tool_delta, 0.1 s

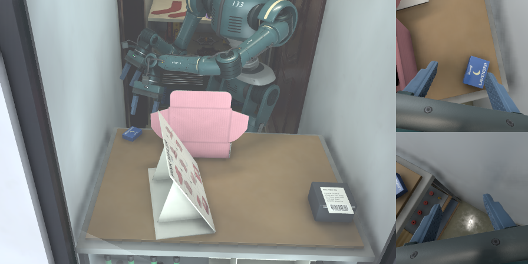R -273 828 1571, -44 82 -38, -65 0 76, 67. L -180 849 1334, -19 87 -46, -92 0 39, 77. Base. Camera 1769, 2 57 82, 100 -4 0

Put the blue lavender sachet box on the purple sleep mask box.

R500500500500500500500 L505538513495500506500 B500500500
